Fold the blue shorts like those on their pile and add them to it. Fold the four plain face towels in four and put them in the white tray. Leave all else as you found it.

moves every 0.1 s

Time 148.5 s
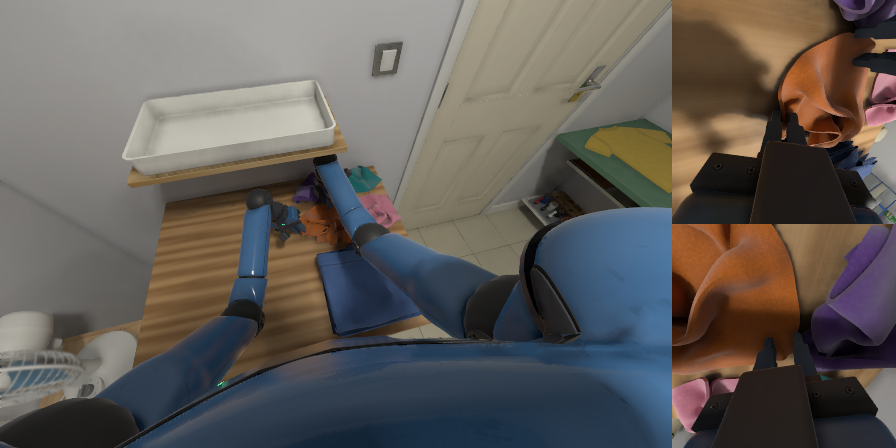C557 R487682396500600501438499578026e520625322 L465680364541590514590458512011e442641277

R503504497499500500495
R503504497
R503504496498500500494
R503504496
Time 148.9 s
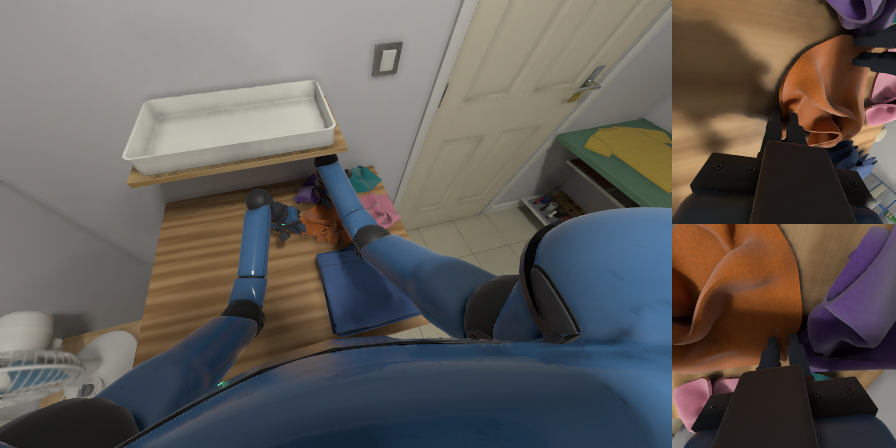C557 R488682395499600501437499578016e521626321 L465680364541590514590458512011e442641277

R503504496499500499494
R503504496
R502505496499500499496
R502504497
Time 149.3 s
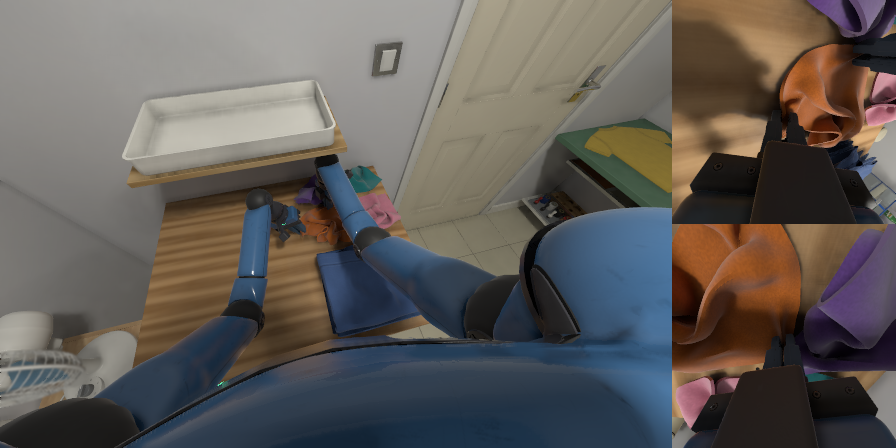C557 R489682394500600501437499578007e521627321 L465680364541590514590458512011e442641277

hold
R502504498
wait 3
R501503498
hold
R501503499499500500500
hold
R501504499
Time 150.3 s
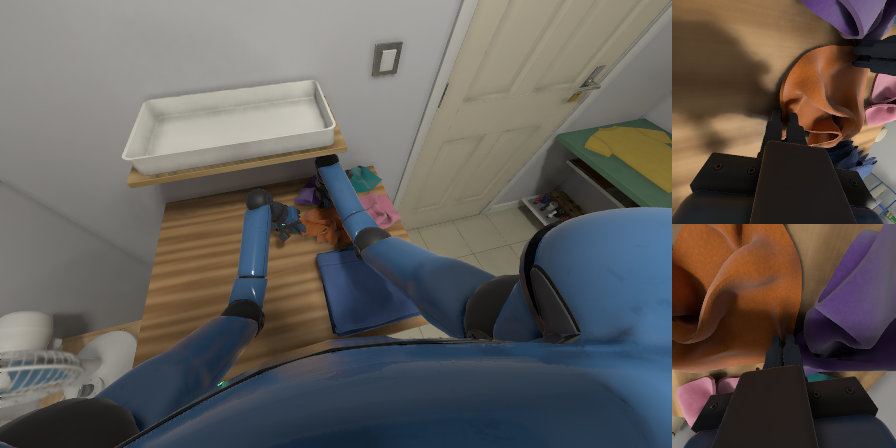C557 R489682394500600501437499578007e521627320 L465680364541590514590458512011e442641277

hold
R501503499
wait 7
R501504499
hold
hold
R501503499
hold
R501504499
hold
hold
hold
hold
hold
hold
R501503499
hold
hold
hold
R501504499
hold
hold
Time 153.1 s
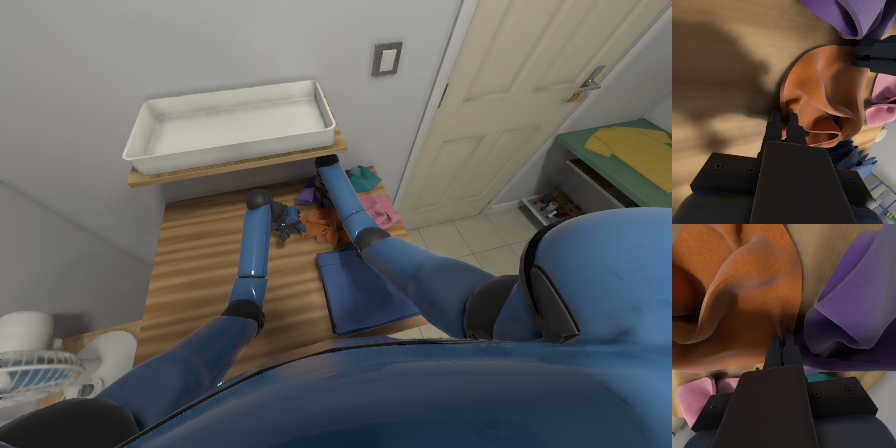C557 R489682394500600501437499578007e521627320 L465680364541590514590458512011e442641277

R501503499
hold
R501504499
hold
hold
hold
R501503499
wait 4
R501504499
hold
hold
hold
R501503499
hold
hold
R500499498504501501500 L496496499501505503500
R499494497509502503500 L492491497503511505500
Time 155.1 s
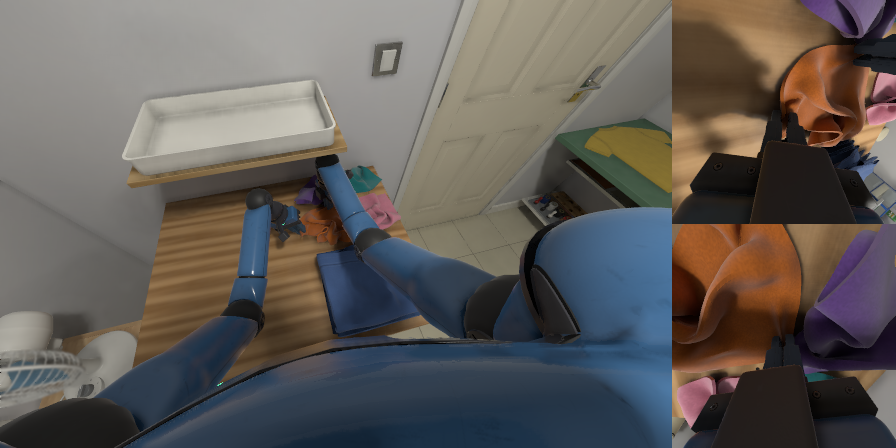C557 R489681393499600503438497578006e522628319 L464679363539591514591459510011e442641277

R497490497512502504500 L491488497504514507500
R496487497513502504500 L491488496503514508500
R496486496513503504500 L491487495503514507500
R497487497513503503500 L490488496503514507500
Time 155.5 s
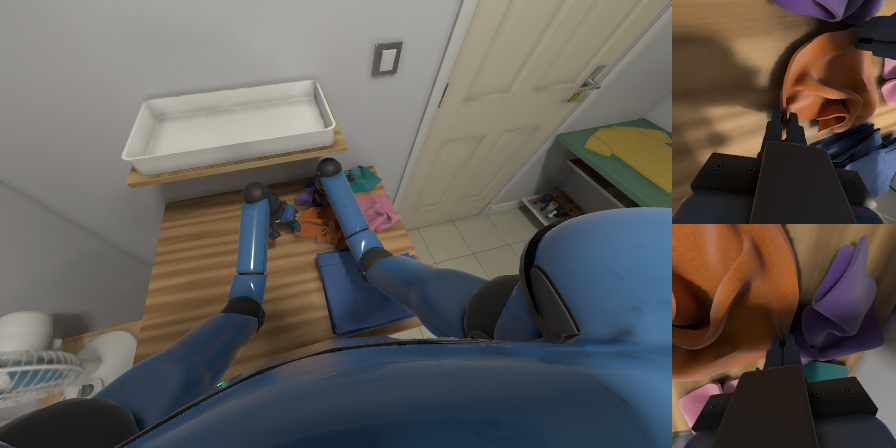C557 R487676392493597522441478578006e525637309 L460674362532594511594469488011e442641279

R498492498508502502500 L494493498502509504500
hold
L500500500
hold
